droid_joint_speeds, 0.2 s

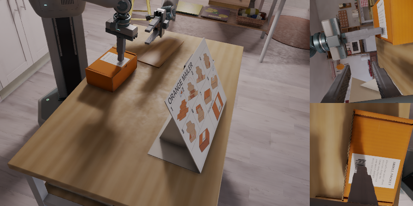R joints 109 -18 -111 67 -60 77 -60, 541 232 97, -4 -4 -100, -68 -73 6, 0. L joints 84 101 -112 130 51 20 -70, 497 369 167, 77 -63 -4, -3 3 -100, 50. Torso joints 662. Base. Camera 1572 32 768, -70 26 -67, 30 95 6

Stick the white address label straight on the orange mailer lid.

[-0.05, -0.02, -0.02, -0.04, -0.03, -0.02, -0.01, 1.00, 0.00, 0.00, 0.00, 0.00, 0.01, -0.01, -0.01, 0.61, 0.000, 0.000, 0.000, 0.00]
